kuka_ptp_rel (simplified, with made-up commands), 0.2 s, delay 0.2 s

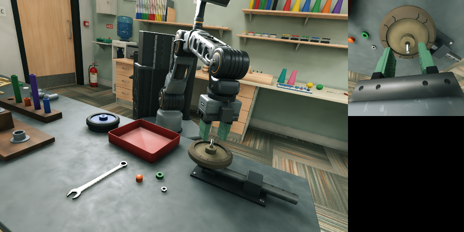R joints 11 22 78 0 80 0, 539 -98 134, 0 -1 -100, 19 98 -1, 46. Torso joints 286. Base. Camera 905 -419 366, -82 43 -38, 42 90 11

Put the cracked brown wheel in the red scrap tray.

PTP_REL {A1 -0.09, A2 0.44, A3 2.03, A4 0.00, A5 -2.47, A6 0.11}
